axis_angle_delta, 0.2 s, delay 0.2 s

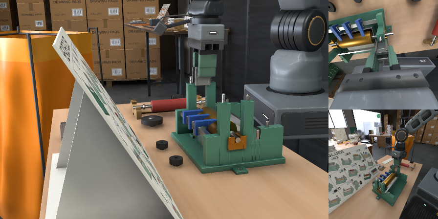R 350 190 156, 3 1 -100, 18 -98 0, 25. Base. Camera 490 1069 297, -5 -97 -25, -100 6 -3

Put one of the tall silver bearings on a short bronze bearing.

position: 0.0 0.0 -0.3; rotation: 0.00 1.00 0.05 1.0; gripper: 1.3
base: 0.0 0.0 0.0
